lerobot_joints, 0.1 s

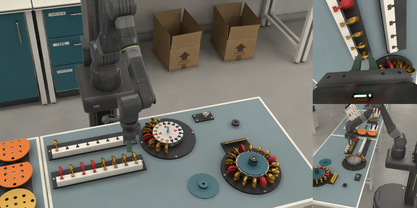R joints -7 40 87 0 52 -72, 561 -2 82, 0 0 -100, -98 20 0, 21. Torso joints 484. Base. Camera 1700 -256 1313, -72 23 -65, 27 96 3
{"j1.pos": -7.2, "j2.pos": 40.2, "j3.pos": 87.3, "j4.pos": 0.1, "j5.pos": 52.2, "j6.pos": -71.6, "grip.pos": 19, "t1.pos": 483.6, "forward.pos": 0.0, "left.pos": 0.0, "turn_left.pos": 0.0}

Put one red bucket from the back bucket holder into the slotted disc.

{"j1.pos": -0.7, "j2.pos": 40.8, "j3.pos": 86.1, "j4.pos": 0.1, "j5.pos": 52.9, "j6.pos": -49.6, "grip.pos": 19, "t1.pos": 483.6, "forward.pos": 0.0, "left.pos": 0.0, "turn_left.pos": 0.0}
